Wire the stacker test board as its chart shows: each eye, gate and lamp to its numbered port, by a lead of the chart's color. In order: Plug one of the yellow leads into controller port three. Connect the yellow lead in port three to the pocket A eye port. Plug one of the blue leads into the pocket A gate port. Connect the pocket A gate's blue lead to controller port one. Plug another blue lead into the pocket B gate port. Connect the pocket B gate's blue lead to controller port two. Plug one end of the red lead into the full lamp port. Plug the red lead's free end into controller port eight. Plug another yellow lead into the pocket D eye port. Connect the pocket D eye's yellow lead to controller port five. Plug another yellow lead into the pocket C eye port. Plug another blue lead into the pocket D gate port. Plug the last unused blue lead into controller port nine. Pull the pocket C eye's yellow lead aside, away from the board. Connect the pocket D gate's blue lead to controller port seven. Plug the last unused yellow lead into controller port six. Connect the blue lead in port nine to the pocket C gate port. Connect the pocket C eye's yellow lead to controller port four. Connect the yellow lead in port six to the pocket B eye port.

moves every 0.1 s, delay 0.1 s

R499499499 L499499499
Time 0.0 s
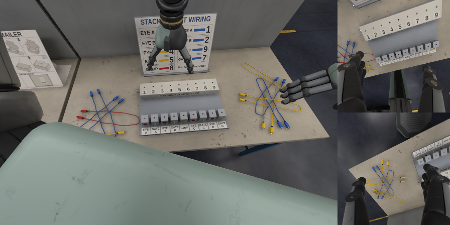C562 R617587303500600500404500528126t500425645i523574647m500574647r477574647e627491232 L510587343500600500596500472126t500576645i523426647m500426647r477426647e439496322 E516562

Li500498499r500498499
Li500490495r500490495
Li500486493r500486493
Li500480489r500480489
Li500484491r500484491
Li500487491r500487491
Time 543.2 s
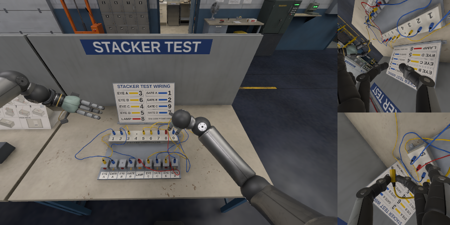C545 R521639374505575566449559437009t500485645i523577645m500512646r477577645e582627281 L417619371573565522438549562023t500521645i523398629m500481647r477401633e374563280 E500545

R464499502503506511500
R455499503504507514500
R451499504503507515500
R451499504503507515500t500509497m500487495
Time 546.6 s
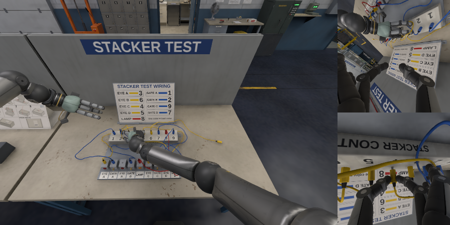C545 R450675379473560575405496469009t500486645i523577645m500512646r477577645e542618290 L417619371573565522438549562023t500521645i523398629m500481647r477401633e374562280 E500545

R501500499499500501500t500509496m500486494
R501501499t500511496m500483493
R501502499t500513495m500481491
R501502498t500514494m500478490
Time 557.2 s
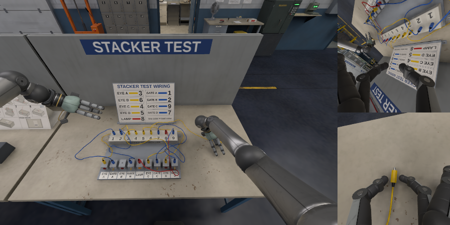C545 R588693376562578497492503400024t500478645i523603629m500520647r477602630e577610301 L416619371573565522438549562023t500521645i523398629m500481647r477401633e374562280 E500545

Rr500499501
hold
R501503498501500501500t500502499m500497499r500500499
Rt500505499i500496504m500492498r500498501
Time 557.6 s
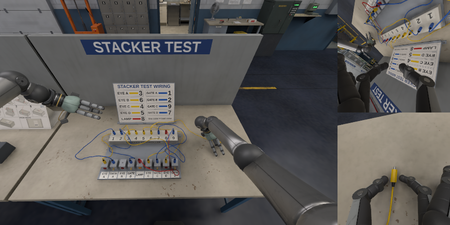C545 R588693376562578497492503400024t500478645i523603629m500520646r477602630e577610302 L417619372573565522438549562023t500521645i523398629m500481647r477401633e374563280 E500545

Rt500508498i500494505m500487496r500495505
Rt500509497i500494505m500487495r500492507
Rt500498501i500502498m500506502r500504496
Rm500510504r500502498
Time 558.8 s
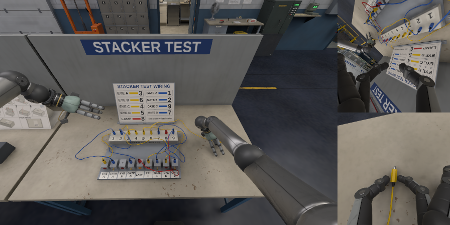C545 R588693377562579498492504400015t500482645i523602629m500514647r477603628e578610301 L417619372573565522438549562023t500521645i523398629m500481647r477401633e374563280 E500545

Rt500507499m500495500
Rt500505498i500499501m500494498r500498501
Rt500511495i500495504m500485493r500496504
Rt500516492i500494505m500476487r500494505
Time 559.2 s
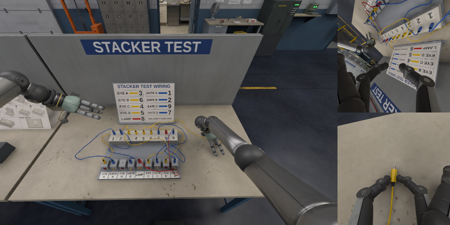C545 R588693377562579498492504400011t500484646i523602629m500512647r477603629e578610301 L417619372573565522438549562023t500521645i523398629m500481647r477401633e374563280 E500545

Rt500517492i500494505m500476487r500494505
Rt500517492i500494505m500476487r500494505
Ri500494505m500476488r500494505
Rt500516493i500493505r500494505
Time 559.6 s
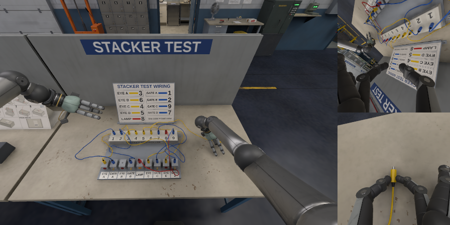C545 R588693376562579498492503400008t500486644i523595635m500511646r477602630e577610301 L417619371573565522438549562023t500521645i523398629m500481647r477401633e374563280 E500545

Ri500493504
R500500496501500500500i500493504r500494505
R497488496504501502500i500493504
R493475495509502504500i500493504r500494505
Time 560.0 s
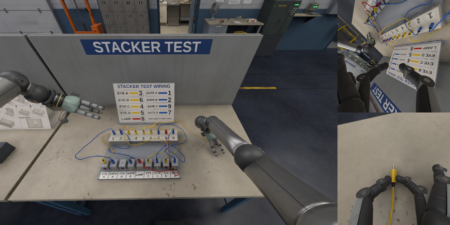C545 R588693376561579498492503400008t500486644i523588640m500511646r477601631e578610301 L417619371573565522438549562023t500521645i523398629m500481647r477401633e374563280 E500545

R486465493513504506500i500493504r500494505
R478462490515505508500r500493505
R472463489515506508500
R469465489515506509500i500498501r500494504
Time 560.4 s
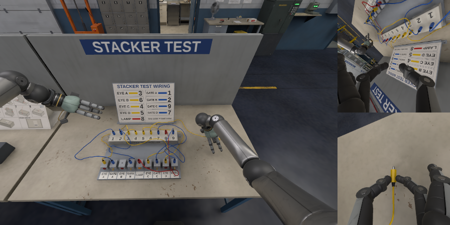C545 R580678373553584511485522404008t500486644i523580644m500511646r477592638e584623286 L416619371573565522438549562023t500521645i523398629m500481647r477401633e373562280 E500545

R466466489515506510500r500494504e492519475
R466466488514506510500r500494504
R464464487514506511500
R464464487514506511500r500499501
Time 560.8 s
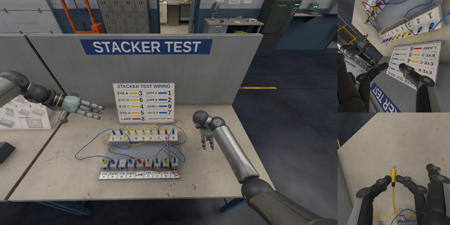C545 R565663369541588525471539412008t500486644i523579645m500511646r477585642e580630275 L417619371573565522438549562023t500521645i523398629m500481647r477401633e374563280 E500545

R463463487513507511500
R462463487512506512500r500502499
R461463487512506513500r500503498
R462463488511506512500
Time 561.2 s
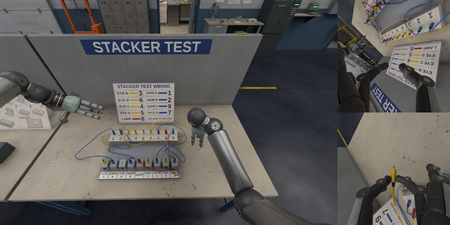C545 R551649364530588537458547423008t500486644i523579645m500511646r477586642e574633272 L417619371573565522438549562023t500521645i523398629m500481647r477401633e374563280 E500545

R463465488509505512500
R461467490509505512500t500513495i500499500m500480490
R456473495509505512500t500508497m500487494
R454481501508505512500t500507498i500499500m500489495
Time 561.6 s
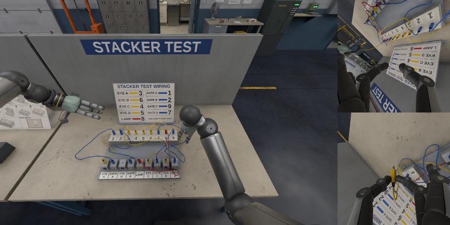C545 R531632359516585550441549436008t500486645i523578645m500511646r477586642e565634272 L417619372573565522438549562023t500521645i523398629m500481647r477401633e374563280 E500545

R451490507508504512500
R449496511507504512500m500488495
R450499513506504512500t500509497m500486495
R450500512506503512500t500511496m500484493
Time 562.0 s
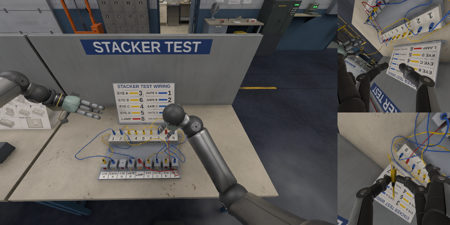C545 R511628362506581558430545444009t500485645i523577645m500512646r477586642e563631277 L417619372573565522438549562023t500521645i523398629m500481647r477401633e374563280 E500545

R450500509506503511500t500512495m500481491
R450500502506503511500t500514494m500479489
R451499490505502511500t500515493m500476487
R455499479504502510500t500516493m500475487
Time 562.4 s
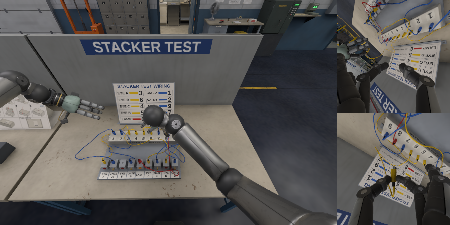C545 R486628365495576565420536453008t500486645i523577645m500511646r477586642e560623288 L417619371573565522438549562023t500521645i523398629m500481647r477401633e374563280 E500545

R456499470504502510500t500513494m500480490
R459500466504502509500t500511496m500482492
R460499464503501509500t500507497i500499500m500488495
R460499465503501509500
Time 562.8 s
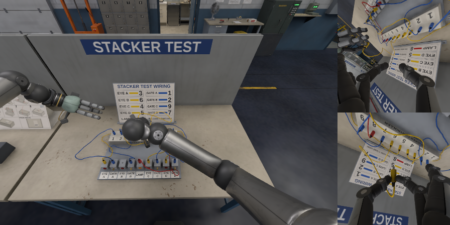C545 R466629353487570570414527457008t500486645i523577645m500511646r477586642e556619293 L417619371573565522438549562023t500521645i523398629m500481647r477401633e374563280 E500545

R459499464503501508500i500501500
R460501464502501508500i500501500
R461507465501501507500
R467517470502501507500
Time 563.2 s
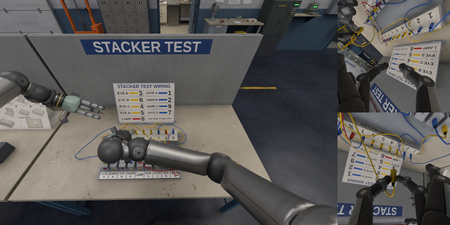C545 R448629337480566573410517459009t500485645i523578645m500512646r477586642e547613296 L417619371573565522438549562023t500521645i523398629m500481647r477401633e374563280 E500545

R479533480502501506500
R491546489501501505500t500508497m500486494
R499551496501500504500t500510496m500484493
R502553499501499503500t500512495m500481491
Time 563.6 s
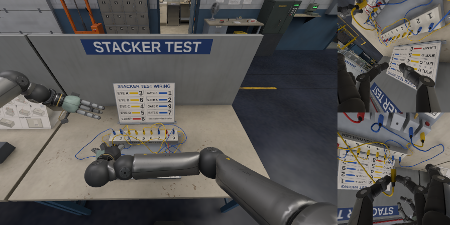C545 R440646330476562575408511462009t500485645i523578645m500511646r477586642e544609299 L417619372573565522438549562023t500521645i523398629m500481647r477401633e375563280 E500545

R502551499t500514494m500479489
R501545498t500515493m500477488
R501535497t500516493m500475487
R501523498
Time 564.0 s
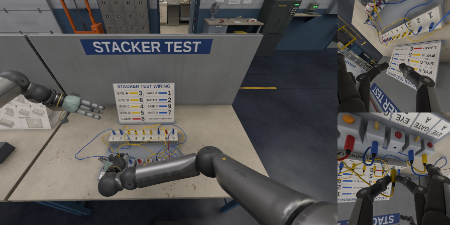C545 R440667330475561575408510461008t500486645i523578645m500511646r477586642e542609298 L417619372573565522438549562023t500521645i523398629m500481647r477401633e374563280 E500545

R502511499m500476488
Rt500510496i500499500m500484492
Rt500507498m500489495
hold
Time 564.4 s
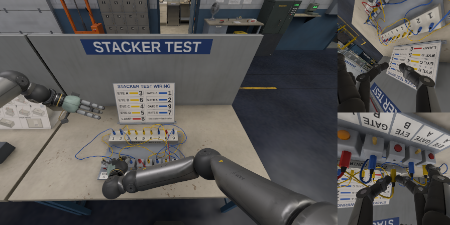C545 R440672330475562575409510461008t500486645i523577645m500511646r477586642e542610297 L417619372573565522438549562023t500521645i523398629m500481647r477401633e374563280 E500545

Ri500501500
hold
hold
R501504496500500501500
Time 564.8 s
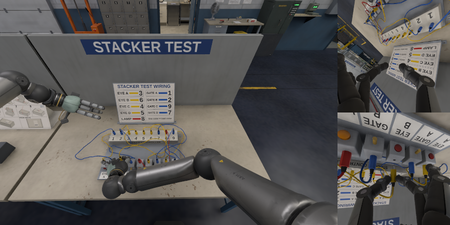C545 R440672330475562574409510461009t500485645i523578645m500511646r477586642e542610297 L417619372573565522438549562023t500521645i523398629m500481647r477401633e374563280 E500545

R501509494500500502500
R501509496
R501506498
R501503499
